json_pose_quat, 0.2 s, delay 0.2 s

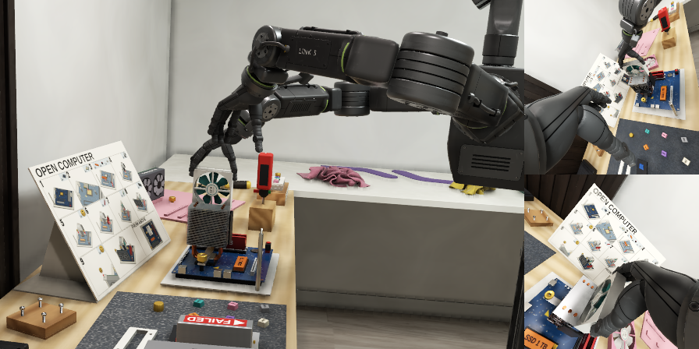R 639 62 230, 0 2 -100, 98 19 0, 81, tips 11 -7 103, 19 93 101, 5 92 105, -11 101 98, -26 93 82. L 494 295 351, 0 0 -100, -87 50 0, 81, tips 13 10 103, 18 -89 104, 3 -90 105, -11 -90 102, -24 -88 86. Base. Camera 127 1308 513, 30 -93 -20, -95 -31 6
{"right": {"position": [0.639, 0.062, 0.230], "rotation": [0.009, -0.637, -0.771, -0.008], "gripper": 0.081, "thumb": [0.011, -0.007, 0.103], "index": [0.019, 0.093, 0.101], "middle": [0.005, 0.092, 0.105], "ring": [-0.011, 0.101, 0.098], "little": [-0.026, 0.093, 0.082]}, "left": {"position": [0.494, 0.295, 0.351], "rotation": [0.000, 0.500, -0.866, 0.002], "gripper": 0.081, "thumb": [0.013, 0.010, 0.103], "index": [0.018, -0.089, 0.104], "middle": [0.003, -0.090, 0.105], "ring": [-0.011, -0.090, 0.102], "little": [-0.024, -0.088, 0.086]}, "base": [0.000, 0.000, 0.000]}

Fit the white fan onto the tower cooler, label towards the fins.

{"right": {"position": [0.639, 0.063, 0.220], "rotation": [0.012, -0.636, -0.772, -0.012], "gripper": 0.072, "thumb": [0.013, 0.038, 0.099], "index": [0.017, 0.059, 0.106], "middle": [0.005, 0.067, 0.105], "little": [-0.026, 0.094, 0.081]}, "left": {"rotation": [0.000, 0.500, -0.866, 0.001]}}
